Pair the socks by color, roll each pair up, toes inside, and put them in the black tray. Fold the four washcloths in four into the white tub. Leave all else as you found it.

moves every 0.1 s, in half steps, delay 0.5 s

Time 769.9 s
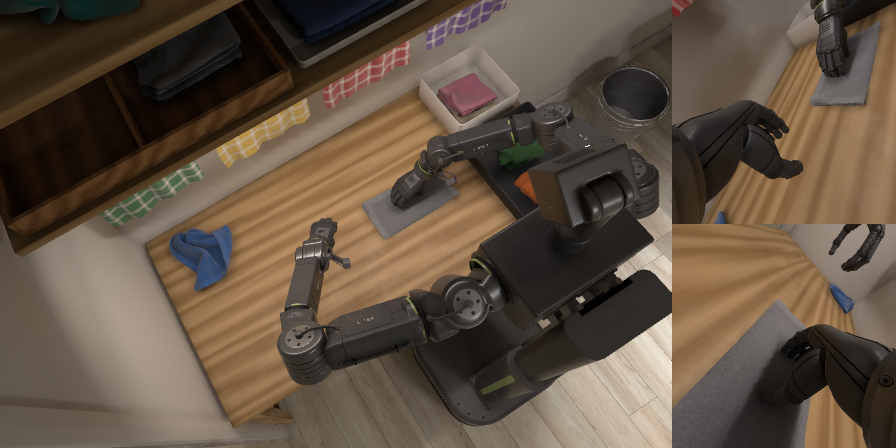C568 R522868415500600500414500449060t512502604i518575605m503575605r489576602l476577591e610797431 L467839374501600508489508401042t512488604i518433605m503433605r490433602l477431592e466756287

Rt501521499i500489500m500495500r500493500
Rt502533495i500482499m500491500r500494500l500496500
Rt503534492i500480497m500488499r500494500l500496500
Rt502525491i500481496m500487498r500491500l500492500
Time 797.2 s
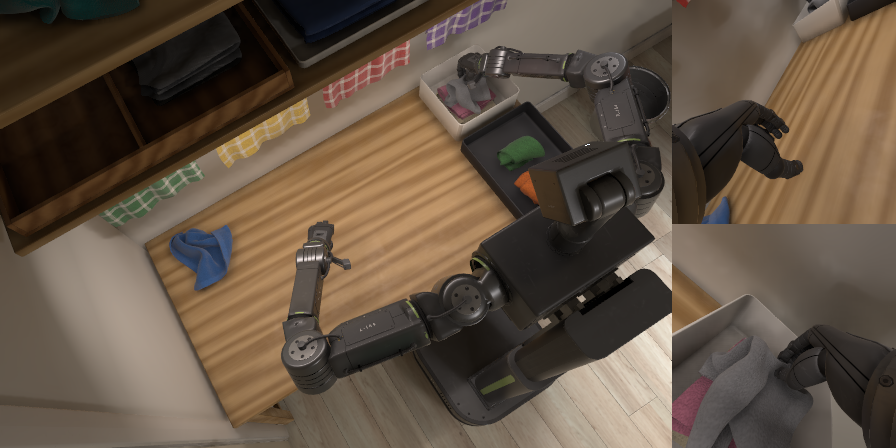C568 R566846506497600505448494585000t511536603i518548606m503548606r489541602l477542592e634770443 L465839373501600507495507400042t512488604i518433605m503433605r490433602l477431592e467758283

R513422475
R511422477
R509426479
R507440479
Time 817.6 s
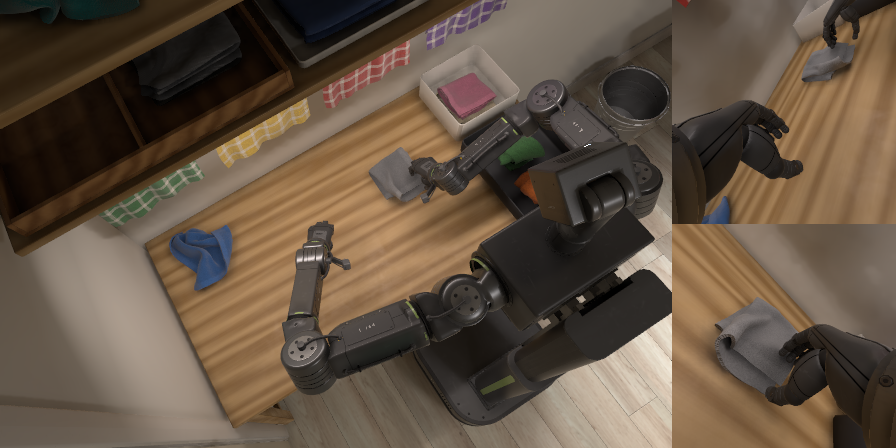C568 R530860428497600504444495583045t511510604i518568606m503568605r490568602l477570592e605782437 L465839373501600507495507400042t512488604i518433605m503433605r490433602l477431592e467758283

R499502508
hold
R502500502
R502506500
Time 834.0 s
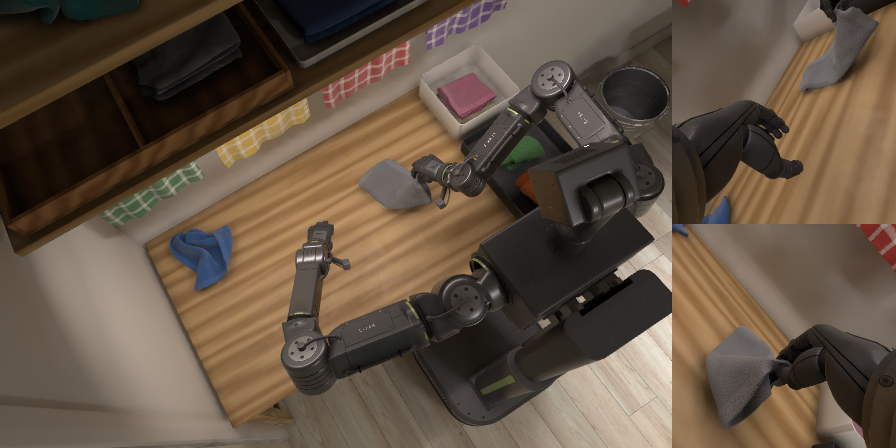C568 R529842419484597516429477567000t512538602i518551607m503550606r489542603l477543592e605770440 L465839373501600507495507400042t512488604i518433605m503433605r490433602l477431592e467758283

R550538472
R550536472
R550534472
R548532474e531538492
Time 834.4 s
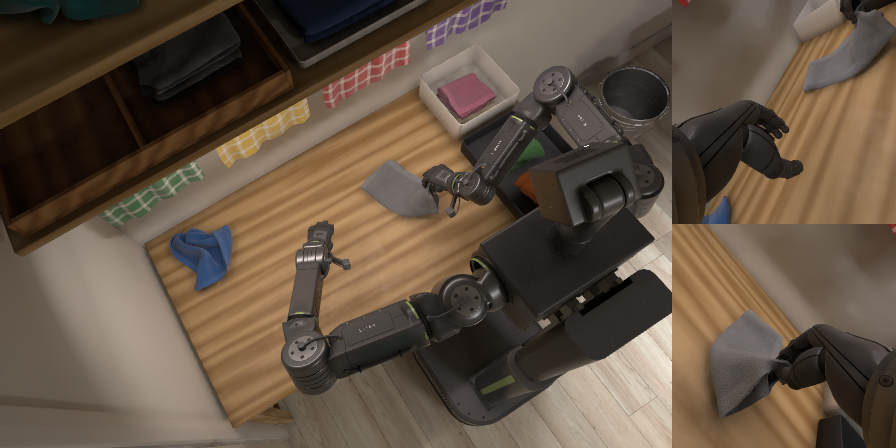C568 R537849415487598513429481568000t512538602i518551607m503550606r489542603l477543592e608775440 L465839373501600507495507400042t512488604i518433605m503433605r490433602l477431592e467758283

R543530475e554556485
R535524478e569566478
R528516485e570564474
R519510492e549542482
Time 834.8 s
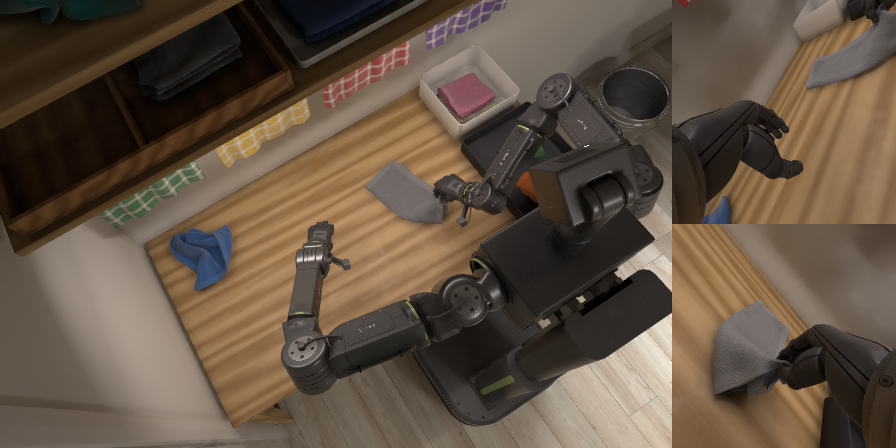C568 R545856411488599512429483569000t512538602i518551607m503550606r489542603l477543592e612781439 L465839373501600507495507400042t512488604i518433605m503433605r490433602l477431592e467758283

hold
R504500499
hold
hold
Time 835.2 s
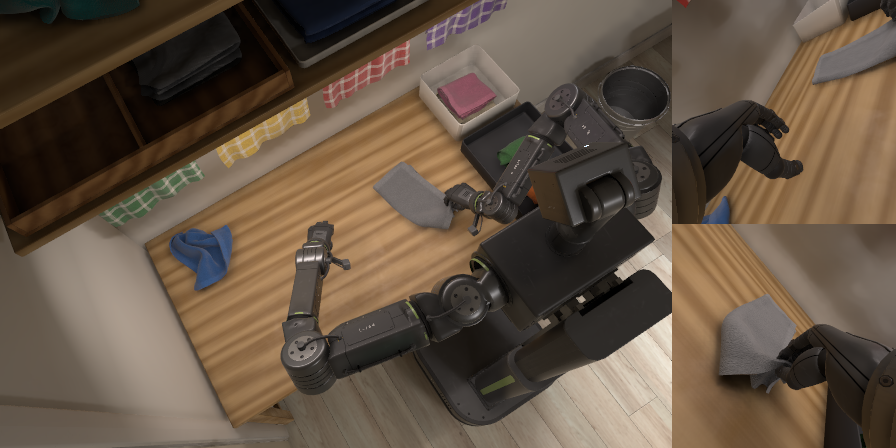C568 R552861407488599512429483569000t512538602i518551607m503550606r489542603l477543592e620789437 L465839373501600507495507400042t512488604i518433605m503433605r490433602l477431592e467758283

hold
L506498501502500498500
L511494505504502497500
L519488510511502493500
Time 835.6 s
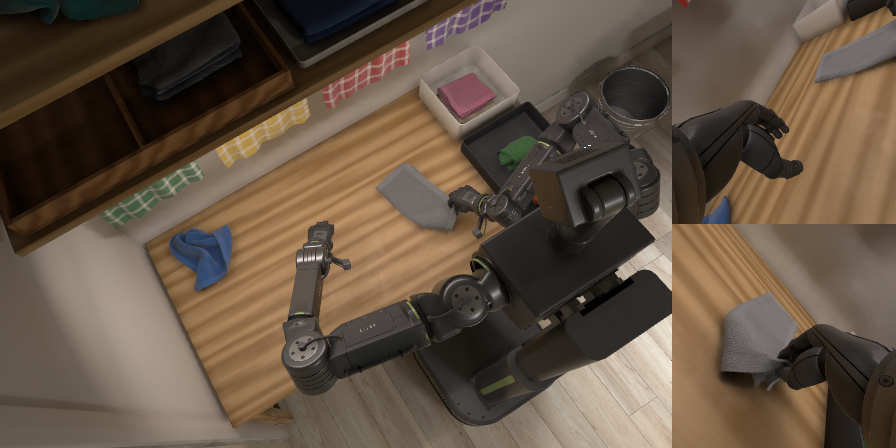C568 R555863406488599512429483569000t512538602i518551607m503550606r489542603l477543592e626795435 L465839373501600507495507400042t512488604i518433605m503433605r490433602l477431592e467759283

L526480517518502488500
L529472524524500485500e505508495
Re500502500 L527464530528498483500e505512491
L518456532532492486500
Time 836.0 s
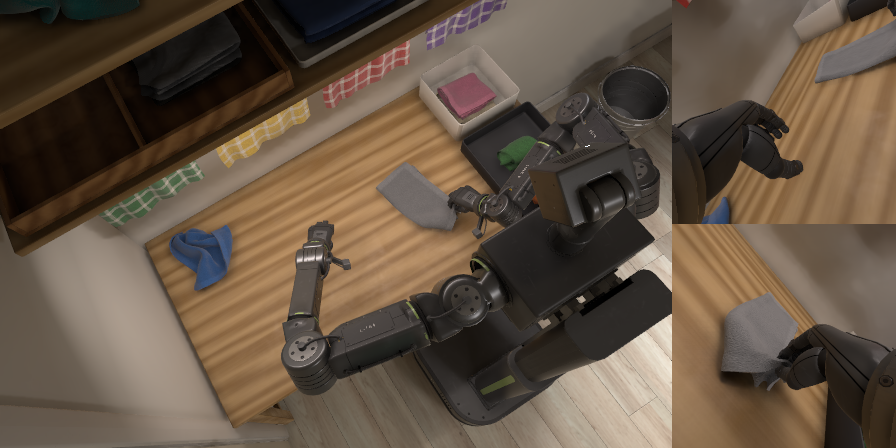C568 R555863406488599512429483569000t512538602i518551607m503550606r489542603l477543592e626795435 L465839373501600508494508400042t512488604i518433605m503433605r490433602l477431592e467759283

L506450531536484488500
L493448527535476492500
L475450521531470496500
L460458511522464499500
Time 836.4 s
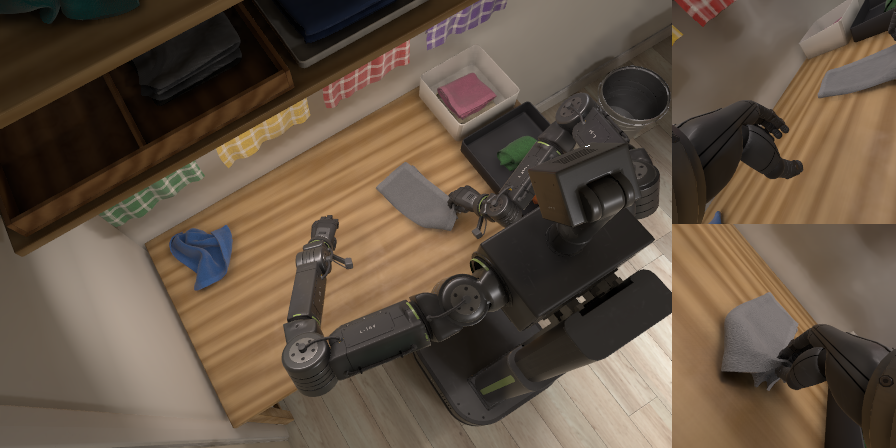C568 R555863406488599512429483569000t512538602i518551607m503550606r489542603l477543592e626795435 L469835377508598518494519402042t512488604i518433605m503433605r490433602l477431592e468759282

Re500498500 L450470498512460503500e508496483
L445484485499456506500e509498479
L443498469487456506500e513506475
L449508457475462505500e511500477
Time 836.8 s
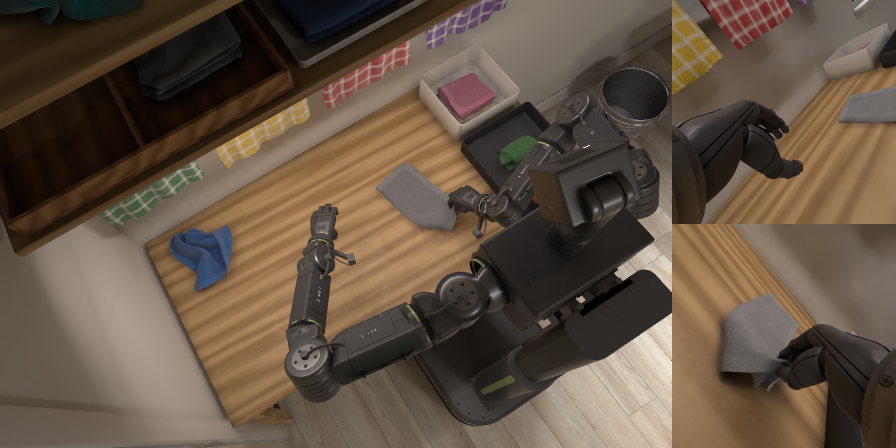C568 R555863406488599512429483569000t512538602i518551607m503550606r489542603l477543592e626795435 L469827383511592539506538408042t512488604i518433605m503433605r490433602l477431592e469761280

L466518451469470502500e506496483
L480524451466478500500e503496488
Re500498502 L492526451464484498500e497468506
Re500498502 L503524456464492496500e495466509
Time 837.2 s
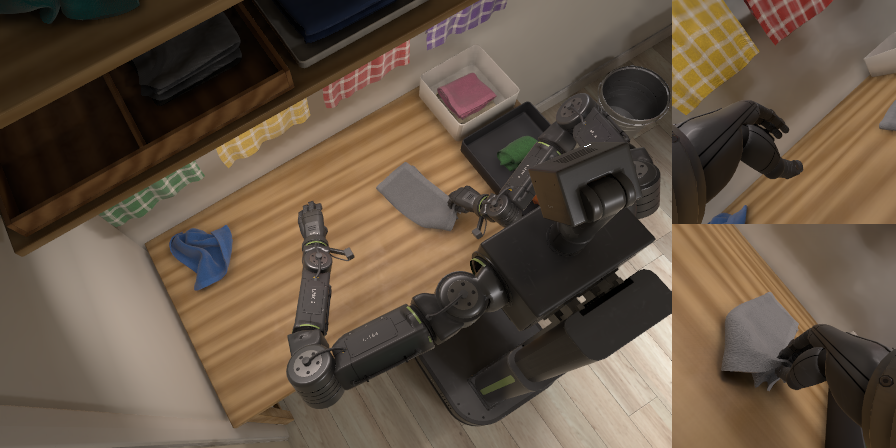C568 R555863406488599512429483569000t512538602i518551607m503550606r489542603l477543592e626795434 L460822383499589546526545415042t512488604i518433605m503433605r490433602l477431592e470760277

L511522459467496494500e495468511
Re498500504 L515522464468498494500e492474513
L518516472475500493500
L514508484484500496500
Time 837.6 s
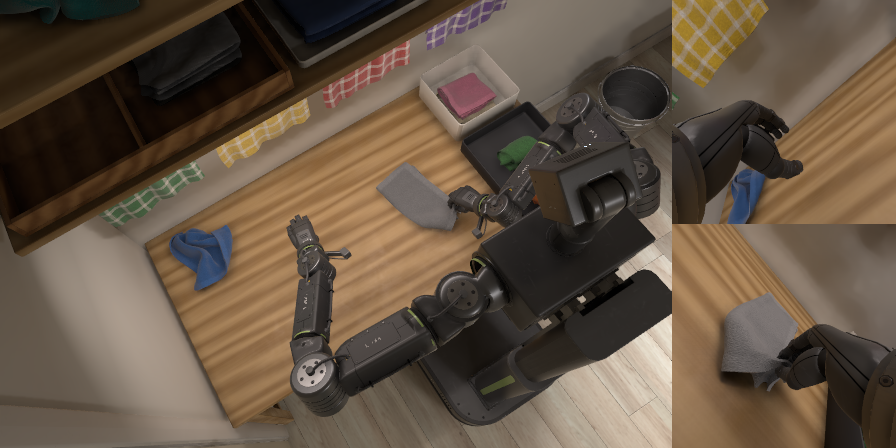C568 R555863406488599512429483569000t512538602i518551607m503550606r489542603l477543592e626794434 L453826374492595529542530414042t512488604i518433605m503433605r490433602l477431592e472759273

hold
hold
hold
hold
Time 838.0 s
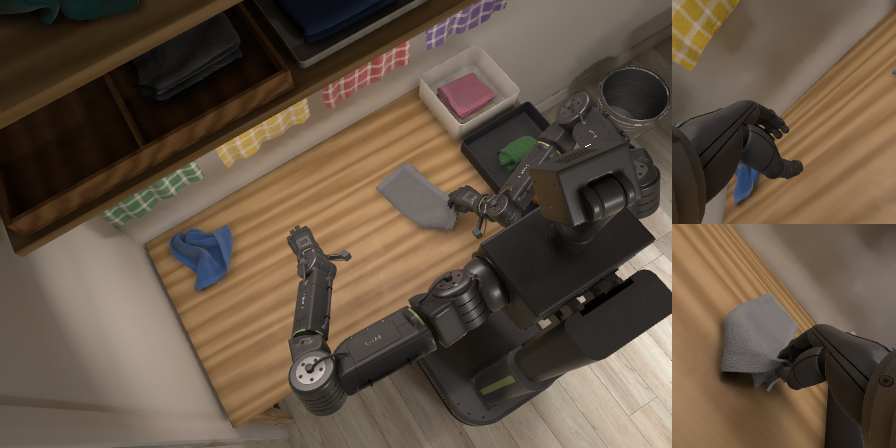C568 R555863406488599512429483569000t512538602i518551607m503550606r489542603l477543592e626794435 L454829367494599514545515412042t512488604i518433605m503433605r490433602l477431592e472756274

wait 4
Re511508495
Re532528482
R502500498e552546468
Re562558457 L504498499
Re563560449
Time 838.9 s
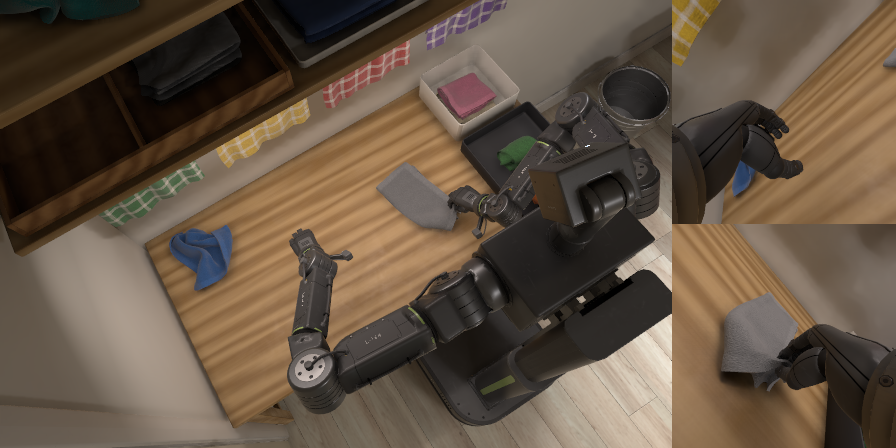C568 R555863406488599512429483569000t512538602i518551607m503550606r489542603l477543592e626794435 L455830366495599509545511411042t512488604i518433605m503433605r490433602l477431592e472754274

Re559558443
Re556554440
Re540538453
R504500500
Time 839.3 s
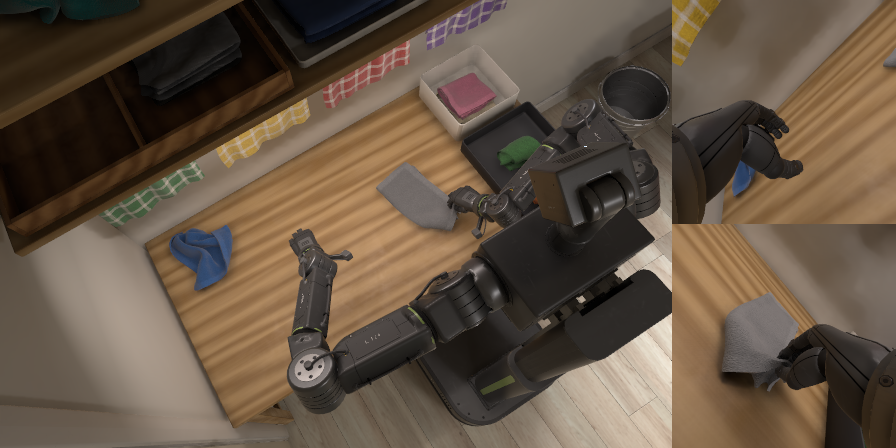C568 R555863405488599512429483569000t512538602i518551607m503550606r489542603l477543592e630798432 L455830366495599509545511411042t512488604i518433605m503433605r490433602l477431592e472754274

hold
hold
R502498500
R498486502500494500500
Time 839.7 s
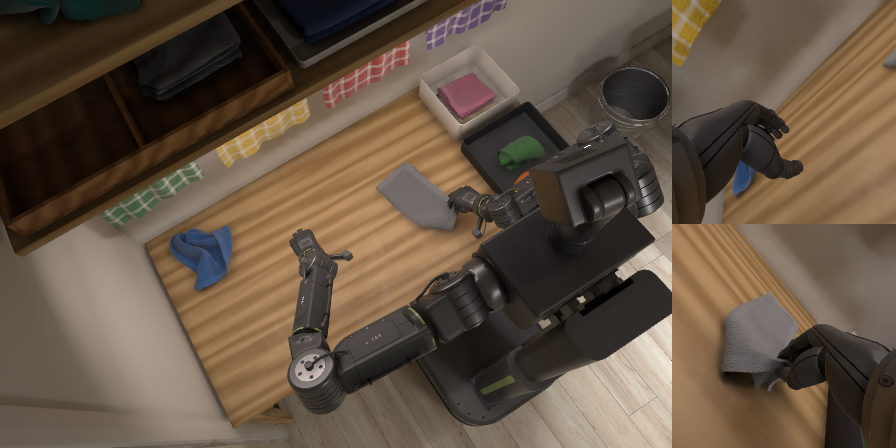C568 R555863405488599512429484569000t512538602i518551607m503550606r489542603l477543592e641809423 L455830366495599509545511411042t512488604i518433605m503433605r490433602l477431592e472754274

R492474501500488500500
R486458502498480500500
R482450502498474498500
R477444503498470498500t504525486
R474444501498468498500
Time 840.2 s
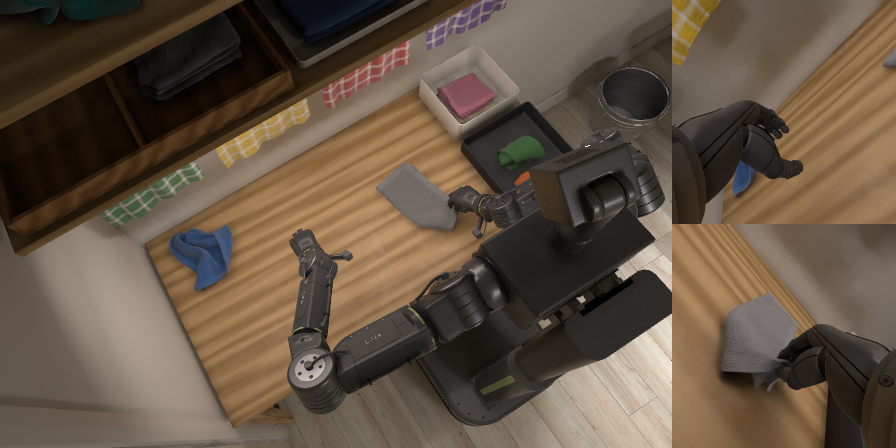C568 R555863406488599512429483569000t512538602i518551607m503550606r489542603l477543592e643811420 L455830366495599509545511411042t512488604i518433605m503433605r490433602l477431592e472754275

R474448499498468498500r500499500
R472450497496468498500t504525485m501488494e477460537
R470452494497468496500l500499500e473458537
R469452492499468496500e470458535
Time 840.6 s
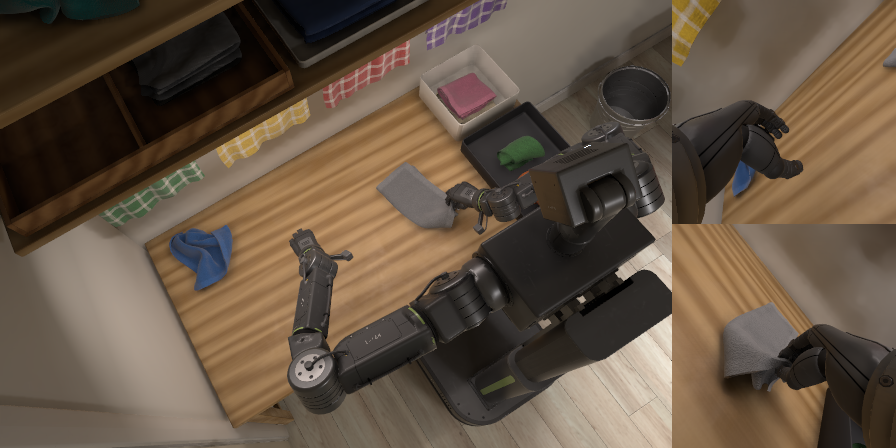C568 R552857406488599510423484561000t513538602i518551607m503550606r489542603l477543592e643808423 L455830366495599509545511411042t512488604i518433605m503433605r490433602l477431592e472754274

R467454490499468496500m501488494
R465456490499466496500
R463456487499466496500
R461458487498466498500
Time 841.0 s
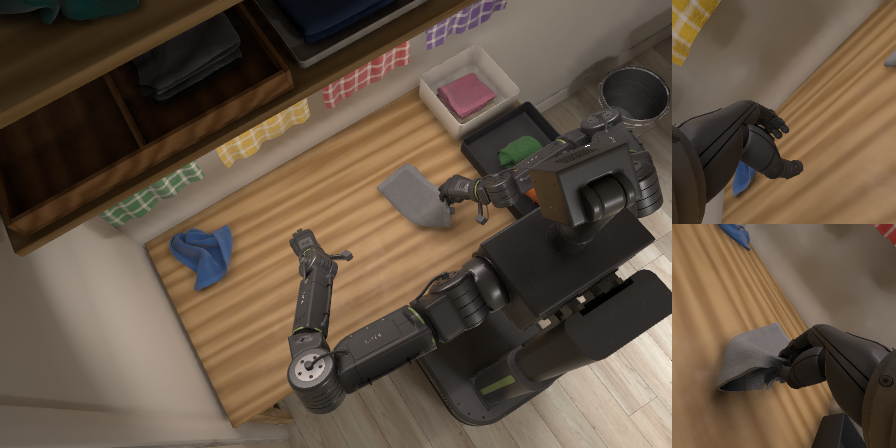C568 R547848406488599507412486545000t513539602i518552607m503549606r489541603l477543592e640802429 L455830366495599509545511411042t512488604i518433605m503433605r490433602l477431592e472754274

R460464483498466498500i498476489
R460470483499466496500
R460478481499468496500
R460484479499468496500
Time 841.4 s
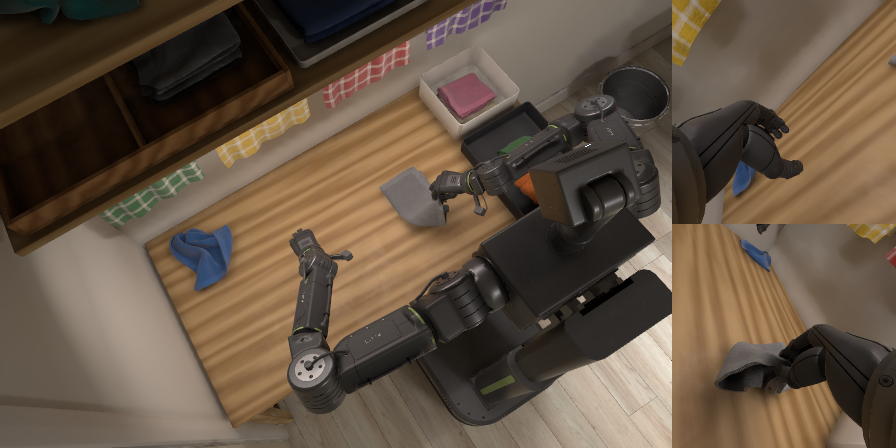C568 R541840404490599504404489527000t514538602i518552607m503549606r489541603l477542592e634795434 L455830366495599509545511411042t512488604i518433605m503433605r490433602l477431592e472754274

R459494473500466496500
R460502469500466496500e439476503
R458512465500466496500
R456516462500468496500
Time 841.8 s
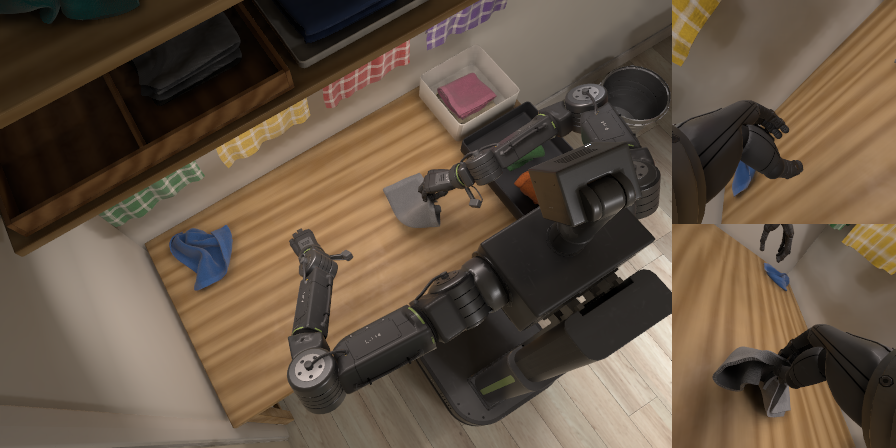C568 R534834401491600501401491507000t515538602i520552607m504549606r489541603l477542592e626788438 L455830366495599509545511411042t512488604i518433605m503433605r490433602l477431592e472754274

R457522460500466496500m500489495
R459526459502466496500
R463530461502466496500
R465530461500468496500
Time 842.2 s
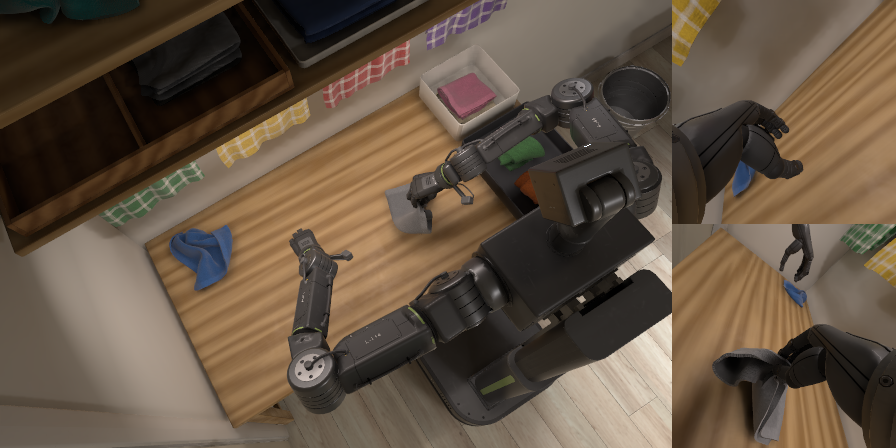C568 R527832397494600500401494487000t516538602i520552607m504548606r489541603l477542592e617784439 L455830366495599509545511411042t512488604i518433605m503433605r490433602l477431592e472754274

R470532466500474496500r500499500
R472534466500480498500i496475489
R478540469500484500500
R479544471500486502500t501526484
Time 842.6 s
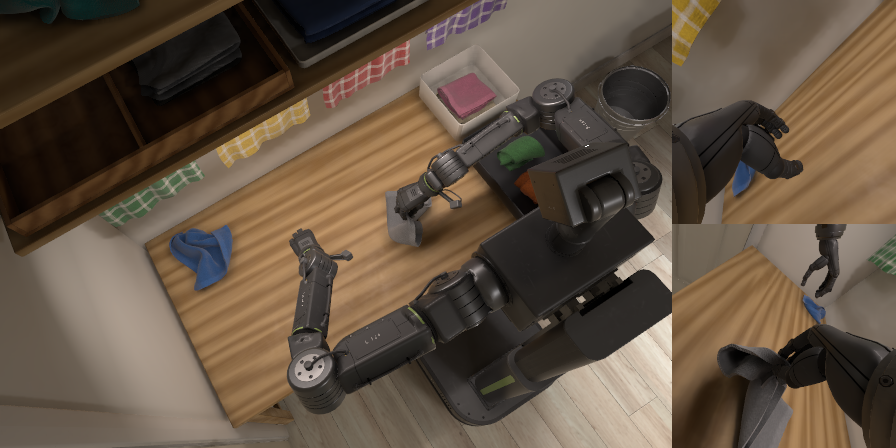C568 R519836390498600499406498467000t516538602i520552607m503547606r489541603l477542592e605782437 L455830366495599509545511411042t512488604i518433605m503433605r490433602l477431592e472754274

R481548471500486502500
R483550474500486500500e467520472
R485550474500486500500e469518472
R489546478502488502500
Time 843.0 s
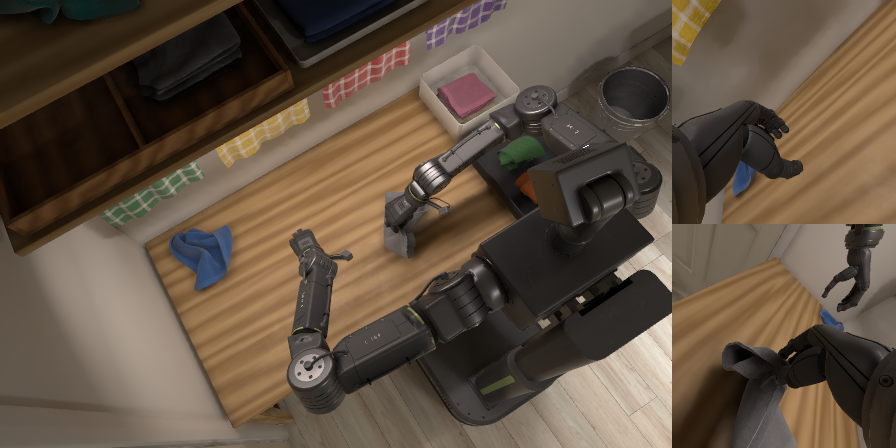C568 R513842384500600500412500452000t517538603i520552607m502546605r489540603l477542592e596783432 L455830366495599509545511411042t512488604i518433605m503433605r490433602l477431592e472754274

R494540483502490502500
R498530488
R499518494500496500500
hold
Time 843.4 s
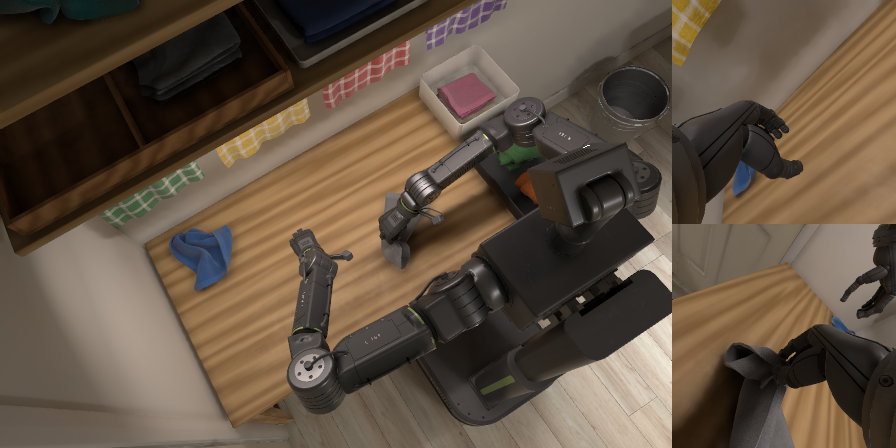C568 R509851379500600500417500444000t517538603i519552607m502546605r489540603l477542592e590787428 L455830366495599509545511411042t512488604i518433605m503433605r490433602l477431592e472754274

hold
hold
R504498499
Rt501526484
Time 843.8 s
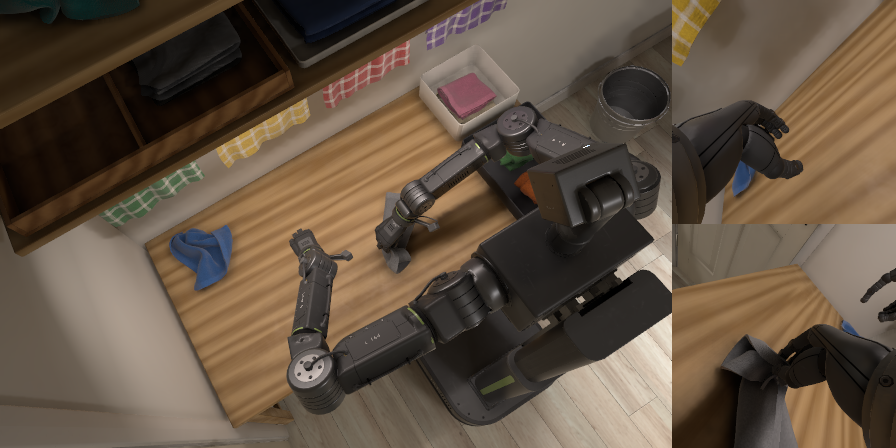C568 R507858376500600500420500439000t517538602i519552607m502546605r489540603l477542592e587791424 L455830366495599509545511411042t512488604i518433605m503433605r490433602l477431592e472754274

Rt499519490i497480492m501494496r500503500l500502500
R502500500t497504498i498489496m501499498r500507500l500504500
R502502500t497489502i500500498m501507500r500512500l499511500
Rt497492502i501495498m501503500r500507500l500506500
R502502498t496486502i500500498m501508500r500507500l500509500
Rt497491501i500499499m501505500r500503500l501504500
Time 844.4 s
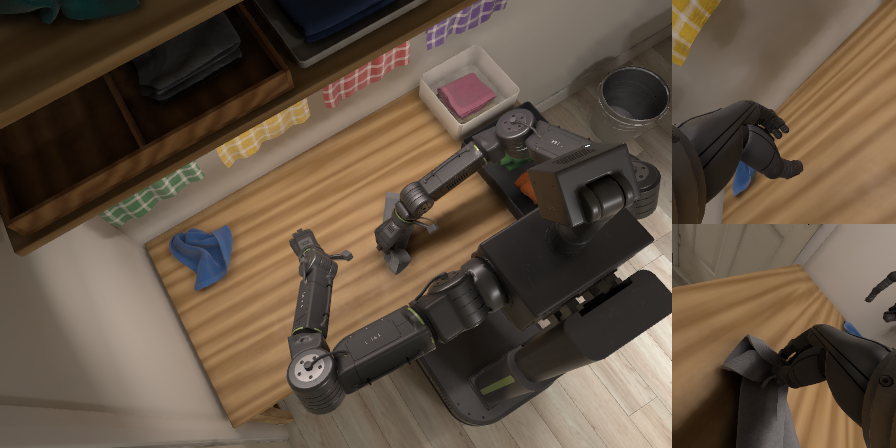C568 R507859375500600500421500439000t517538602i519552607m502546605r489540603l477542592e587791423 L455830366495599509545511411042t512488604i518433605m503433605r490433602l477431592e472754274

R502502498t498488500i500507499m501509500r500508500l500507500
Rt500498500i500503501m500502501r500503500l500503500
R504502499t501496500i500507501m500505501r500507500l500508500
Rt501493500i500510501m500509500r500509500l500511500
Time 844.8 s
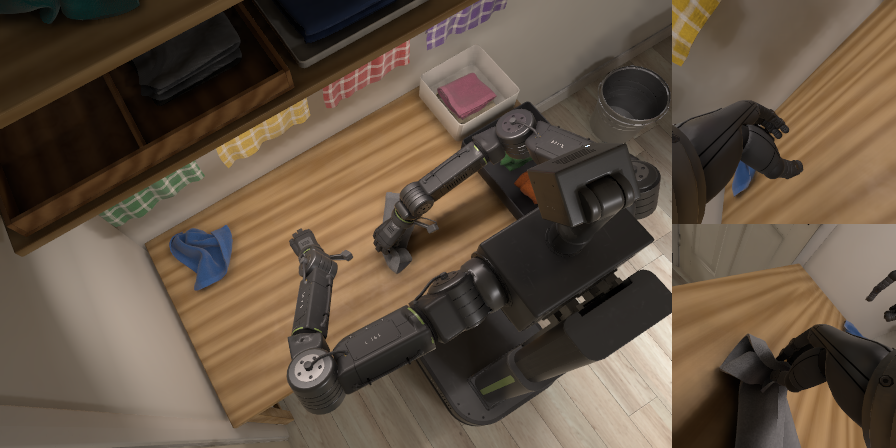C568 R507860375500600500421500439008t514531604i518552606m503550605r489550602l476550592e587791423 L455830366495599509545511411042t512488604i518433605m503433605r490433602l477431592e472754274

Rt500492500i500510500r500509500
R502500500t500494500r500506500l500506500
hold
R502496500
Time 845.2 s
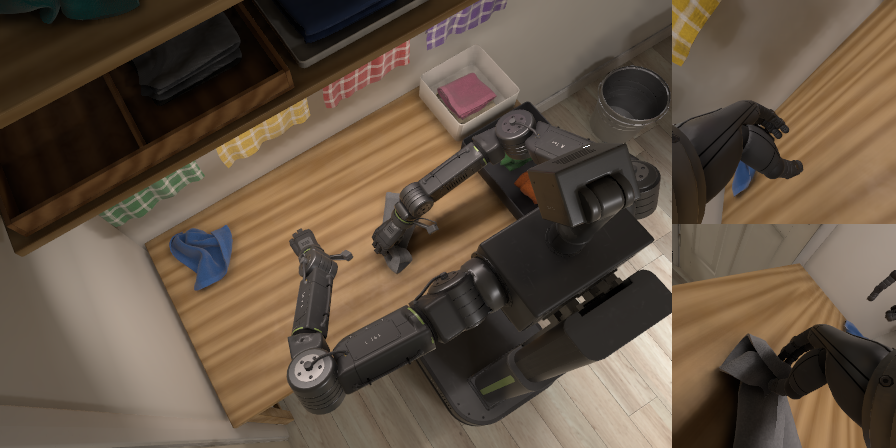C568 R507860375500600500421500439024t512520605i518556605m504558606r489556602l477557592e587792423 L455830366495599509545511411042t512488604i518433605m503433605r490433602l477431592e472754274

R504482500500504500500
R507464505500510500500
R518444514500516502500
R527432526500522502500
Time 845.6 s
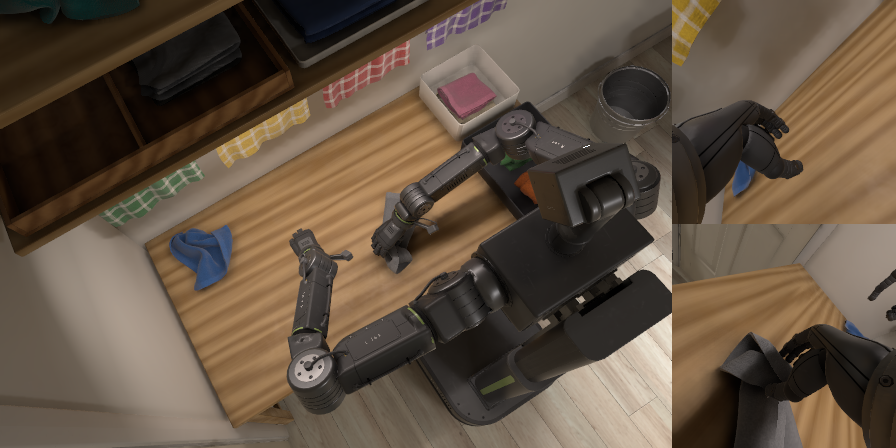C568 R507861375500600500421500439041t512513605i518566606m504566605r489566602l477568592e587792422 L455830366495599509545511411042t512488604i518433605m503433605r490433602l477431592e472754274

R538432537500524502500
R547438546500524500500
R552448553500524500500
R555458557500524500500e568476539
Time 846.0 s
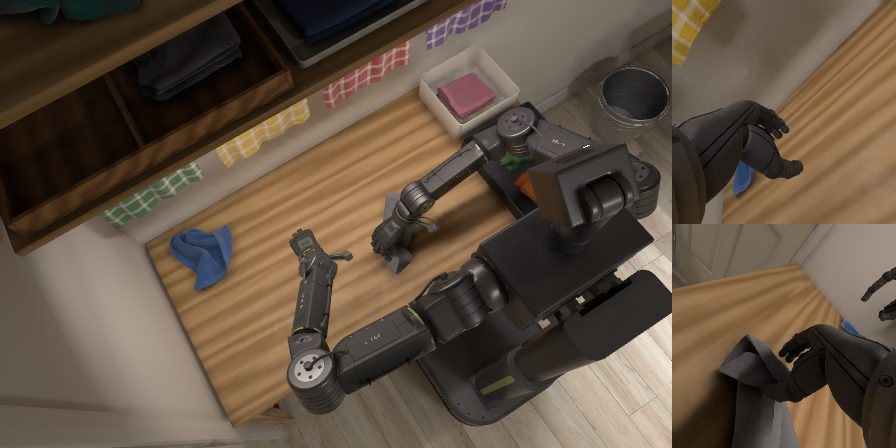C568 R507857376500600500419500441042t512512605i518567606m504567605r489566602l477569592e587791424 L455830366495599509545511411042t512488604i518433605m503433605r490433602l477431592e472754274

R557466561500526500500e570480533
R559472564500526500500e575480529
R560478566500524500500
R560482566500524500500
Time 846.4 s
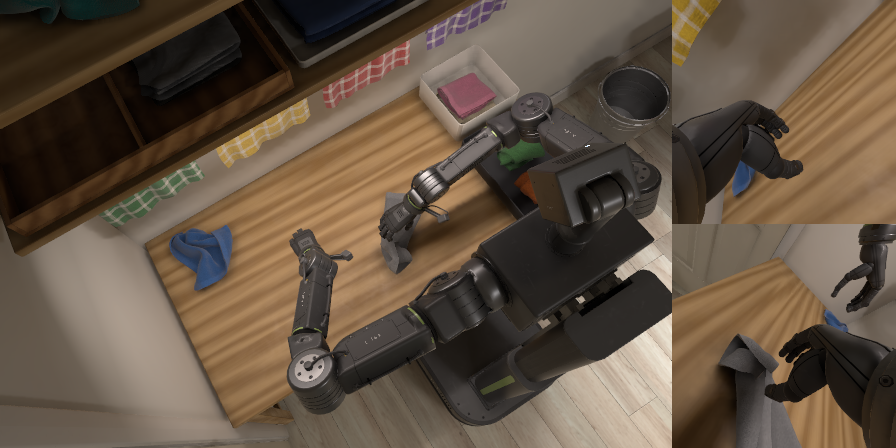C568 R513846383499600500411499454042t512512605i518567606m504567605r489566602l477569592e595787431 L455830366495599509545511411042t512488604i518433605m503433605r490433602l477431592e472754274

R560486566500524500500
R560488566500524500500
R562492568500524502500
R562492568500524502500
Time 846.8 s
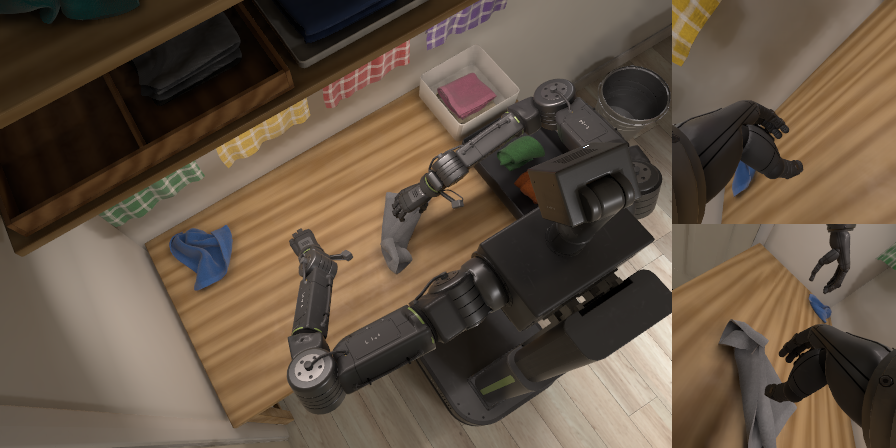C568 R522840392499600500406499466042t512512605i518567606m504567605r489566602l477569592e608783437 L455830366495599509545511411042t512488604i518433605m503433605r490433602l477431592e472754274

R562496568500526500500
R560498568500526500500
R560500570500526500500e569482496
R560500568500524500500
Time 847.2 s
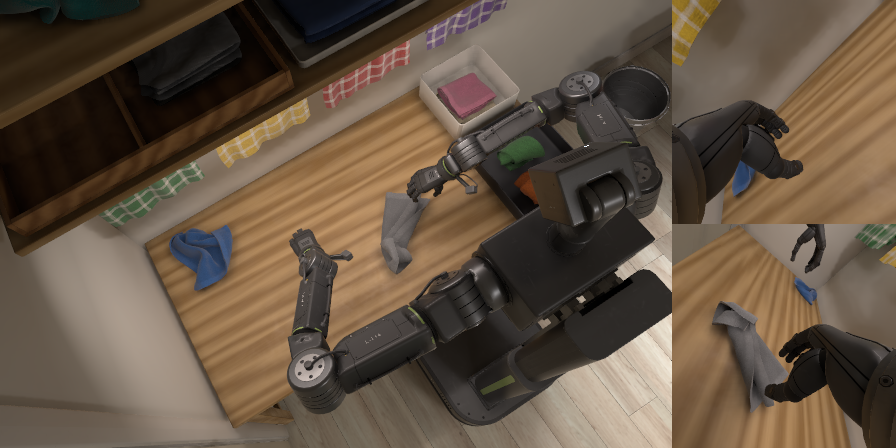C568 R533837406498600500402498482042t512512605i518567606m504567605r489566602l477569592e622781440 L455830366495599509545511411042t512488604i518433605m503433605r490433602l477431592e472754274

R560500568500524500500
R560502568500524500500
R556504565500524502500
R551504559500520502500
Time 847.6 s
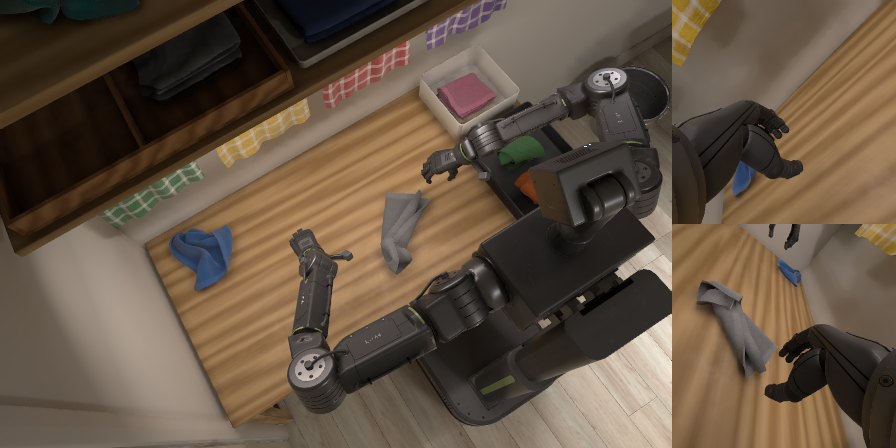C568 R543837418497600500400497498042t512512605i518567606m504567605r489566602l477569592e636779441 L455830366495599509545511411042t512488604i518433605m503433605r490433602l477431592e472754274

R540504547500516500500
R530502534500512500500
R518502520
R511500509502504500500
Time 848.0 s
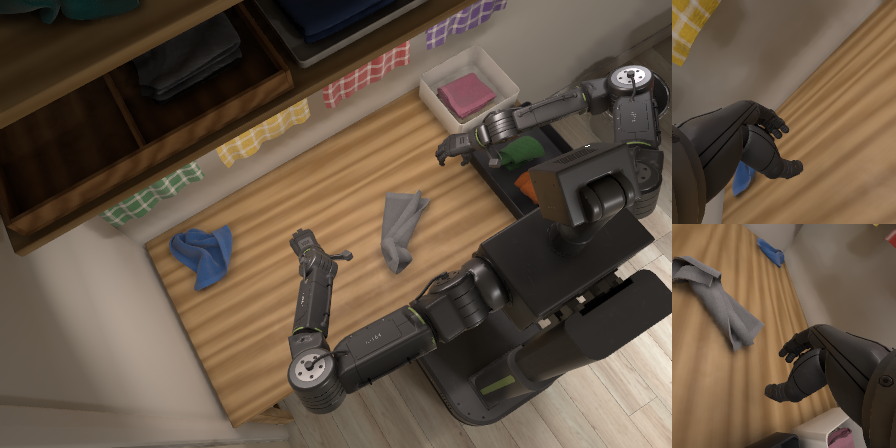C568 R553837431497600500401497512042t512512605i518567606m504567605r489566602l477569592e648777439 L455830366495599509545511411042t512488604i518433605m503433605r490433602l477431592e472754274

hold
hold
hold
hold
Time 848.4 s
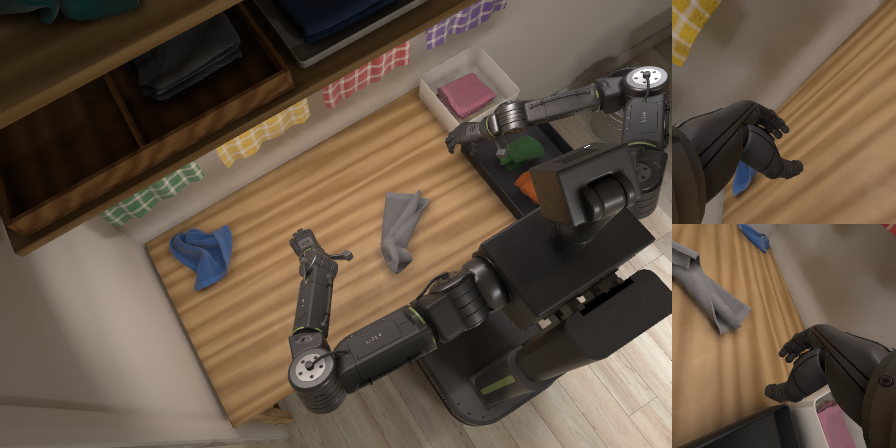C568 R559838439497600500402497522042t512512605i518567606m504567605r489566602l477569592e655775437 L455830366495599509545511411042t512488604i518433605m503433605r490433602l477431592e472754274

hold
R500500498
hold
R500500496
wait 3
R492504487500504500500t500506500i500495500m500495500r500494500l500496500
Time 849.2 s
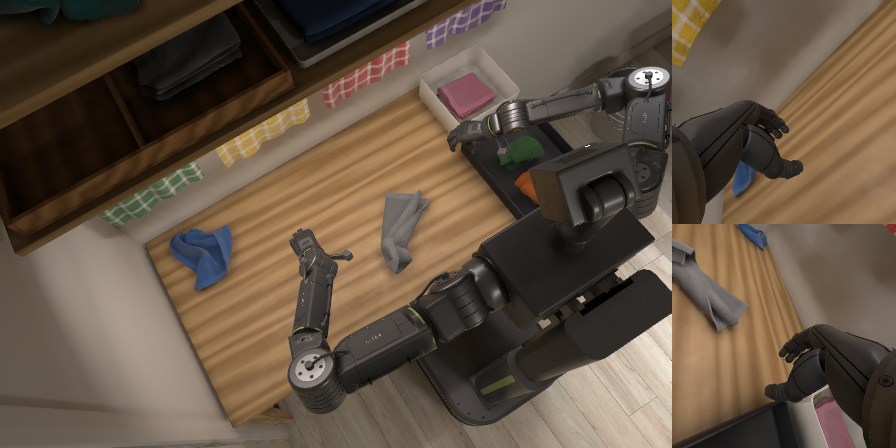C568 R560838440497600501403496523042t512512605i518567606m504567605r489566602l477569592e656775437 L455830366495599509545511411042t512488604i518433605m503433605r490433602l477431592e472754274

R479508473500508500500
R465516455500512502500t500506500i500494500m500495500
R457520444500516502500t500504499i500497499m500499500l500496500
R452526436500518502500t501513497i500493498m500496499e444552499
R450528435502520502500t500503500i500498500m500499500e436556496
R450532435502520502500t501507499i500496500m500498500e433558492
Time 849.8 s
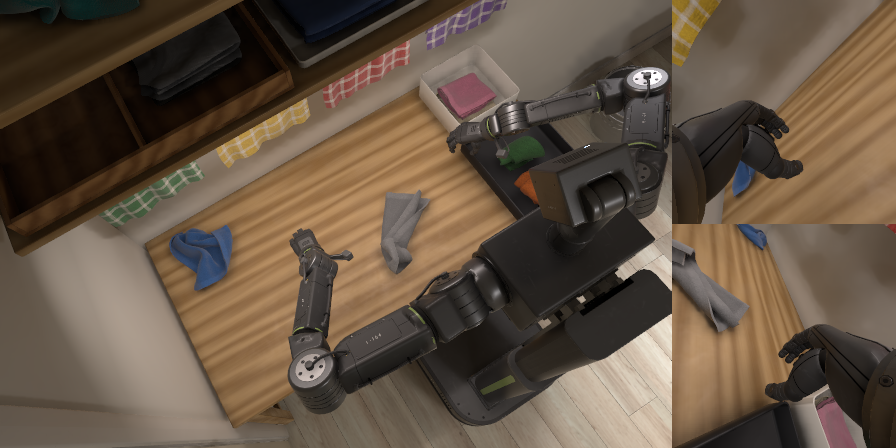C568 R559838438497600501403497524037t512515605i518564606m504564605r489563603l477567592e656776437 L455830366495599509545511411042t512488604i518433605m503433605r490433602l477431592e472754274

R449536437502518502500t500494501i500502501m499500500
R451540440502518502500
R453544442501518504500
R458546448501518504500
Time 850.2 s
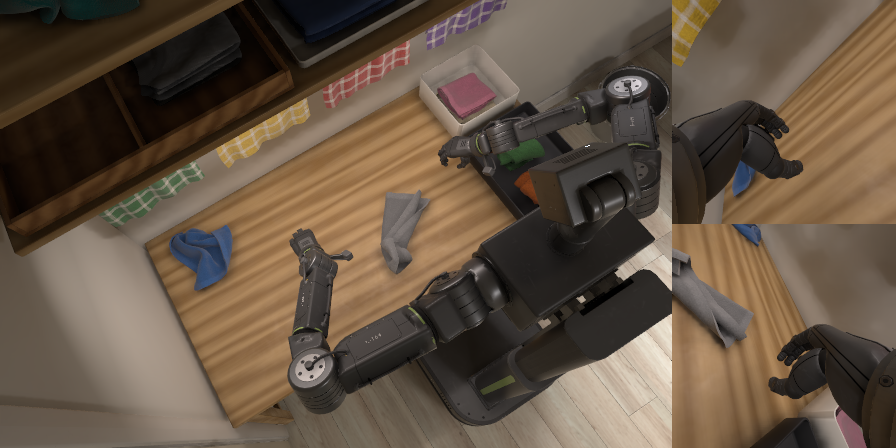C568 R551842429496600501406496533022t513524603i518557604m504560605r489561603l476562592e649783437 L455830366495599509545511411042t512488604i518433605m503433605r490433602l477431592e472754274

R463546455502516502500i500501500
R472540464502512502500
R481532475500510502500
R492526487
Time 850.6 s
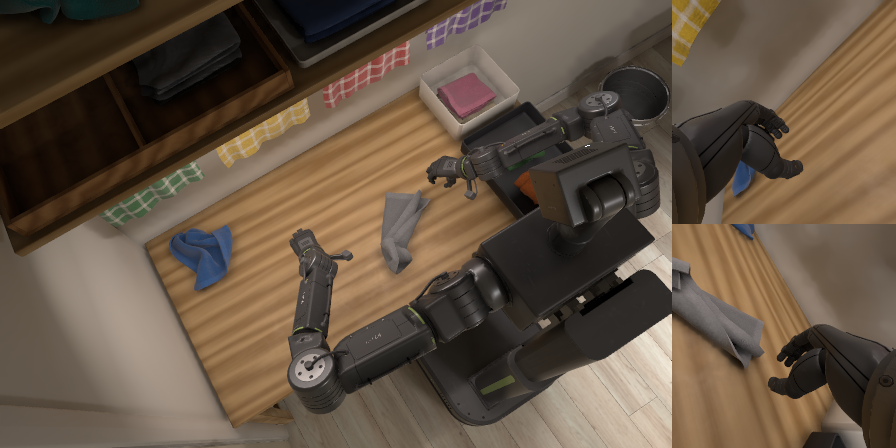C568 R542849418495600503410495544026t513521604i518559605m503559605r489561603l476562592e637793435 L455830366495599509545511411042t512488604i518433605m503433605r490433602l477431592e472754274

R499526494e491508493
R502530498
R502534500
R502538500
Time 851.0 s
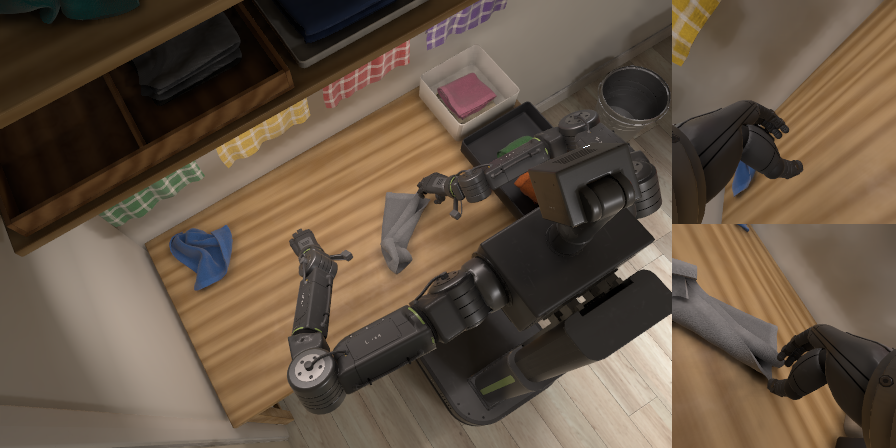C568 R536857410494600504415493552028t513519604i518560605m503559605r489561603l476562592e628803429 L455830366495599509545511411042t512488604i518433605m503433605r490433602l477431592e472754274

R502534498
R502528498
R502520498
R502512498
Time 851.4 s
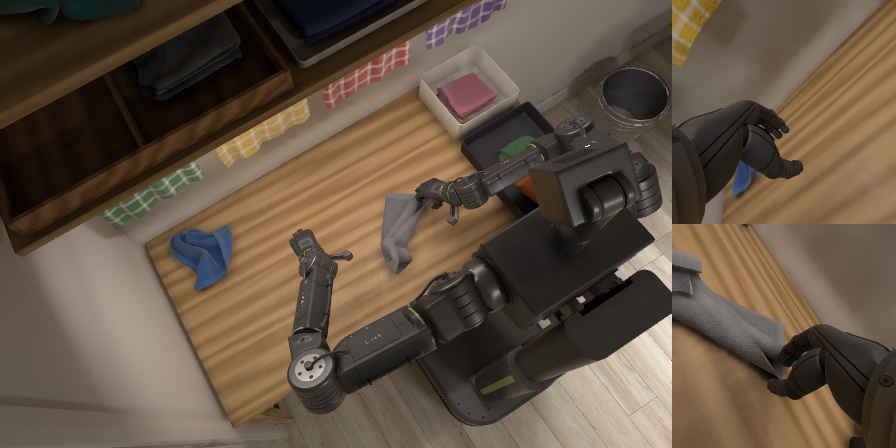C568 R535862409494600503416493553028t513519604i518560605m503559605r489561603l476562592e626806427 L455830366495599509545511411042t512488604i518433605m503433605r490433602l477431592e472754274

Rt500502500i500497500m500498500r500497500l500498500
R502504502t500504499m501500500r500494500l500494500
R500504504t501512498i500494499m501498500
R498504504t502522494i499489497m500495499r500496500
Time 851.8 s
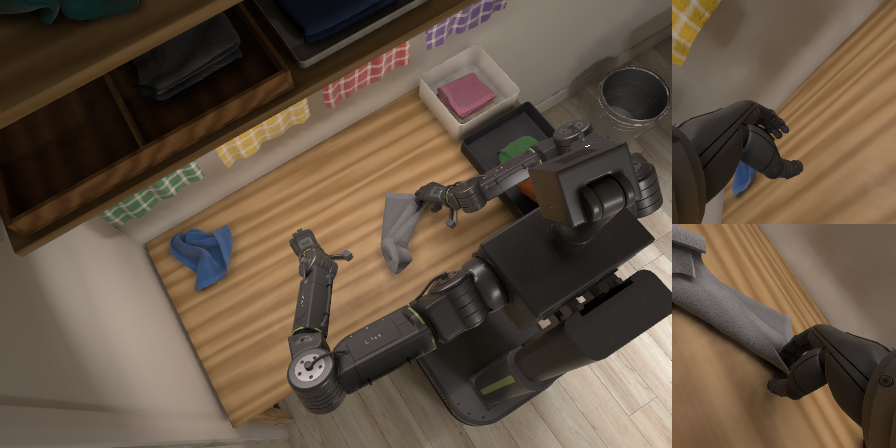C568 R535868409494600503416493553028t513519604i518560605m503559605r489561603l476562592e626808425 L455830366495599509545511411042t512488604i518433605m503433605r490433602l477431592e472754274

R498504504t502522492i499488496m500494498l501498500
R498502504t503523489i499484495m500492498r500497500l501497500
R498502504r500497500l500496500
R496502503t503516492i500487496m500494499r500497500
